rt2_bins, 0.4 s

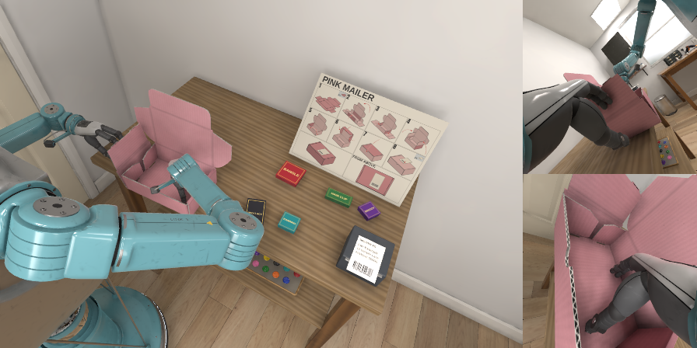R 455 -108 15, 3 1 -100, 67 74 3, 96, tips 15 -11 122, 21 106 124, 4 108 125. L 423 105 82, 6 -73 -68, -18 66 -73, 68, tips 15 -5 125, 21 -89 125, 4 -88 125. Base. Camera -13 -574 841, 60 24 -76, 46 -88 8

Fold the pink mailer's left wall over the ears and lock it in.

0 128 128 128 128 128 128 21 128 128 128 128 128 128 128 127 127 149 112 147 165 87 104 72 128 128 128 128 128 128 128 128 128 128 128 128
